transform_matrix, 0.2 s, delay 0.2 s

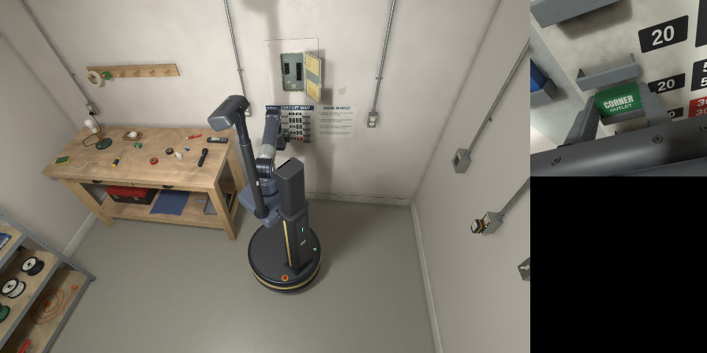R 453 -525 857, 59 -77 -26, -79 -61 0, 49. Base. Camera -884 628 2306, 56 -37 -74, -66 -74 -13
matrix: 0.157 -0.795 0.586 0.453 -0.204 -0.607 -0.768 -0.525 0.966 0.001 -0.258 0.857; gripper: 0.049
base: 0.000 0.000 0.000

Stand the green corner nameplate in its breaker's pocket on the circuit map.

matrix: 0.157 -0.795 0.586 0.453 -0.203 -0.607 -0.769 -0.525 0.967 0.002 -0.256 0.857; gripper: 0.064
